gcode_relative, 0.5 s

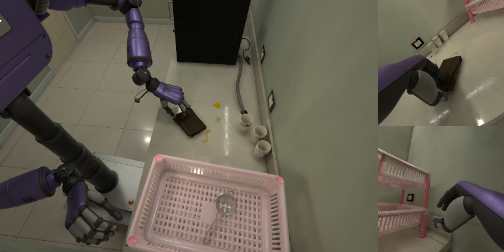R 499 -307 163, 87 -22 -45, 22 -63 74, 50, tips 26 44 218, 37 120 220, 7 120 219, -22 121 213, -48 125 191. L 583 393 39, 17 1 -99, -99 -3 -17, 46, tips 26 -46 218, 41 -118 220, 11 -118 219, -17 -71 116, -37 -69 104. Camera 837 -336 1031, -13 54 -83, 98 21 -1

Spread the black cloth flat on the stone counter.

T1 G91 G1 X0.0 Y0.0 Z0.0 A0.0 B0.0 C0.0 S49.7
T2 G91 G1 X8.8 Y1.2 Z4.4 A-0.3 B6.6 C0.0 S28.9
T2 M100 (thumb) 0.1 -9.4 -0.3
T2 M100 (index) 0.0 11.1 0.1
T2 M100 (middle) 0.0 7.9 0.0
